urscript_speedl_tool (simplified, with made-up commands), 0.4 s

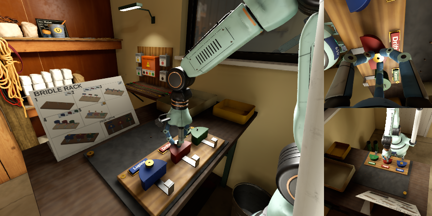R 63 357 480, 0 100 0, -10 0 99, 20, tips 0 -17 146, 18 3 145, -13 14 146. Base. Camera 446, 0 41 91, 100 0 0

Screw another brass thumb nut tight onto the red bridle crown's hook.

speedl(in_tool([0.000, 0.000, 0.001, -0.01, 0.01, 1.08]), a=5)
rq_move(246)
set_thumb([0.000, 0.000, 0.000])
set_index([-0.006, 0.012, 0.000])
set_middle([-0.007, -0.013, -0.001])
set_base([0.000, 0.000, 0.000])
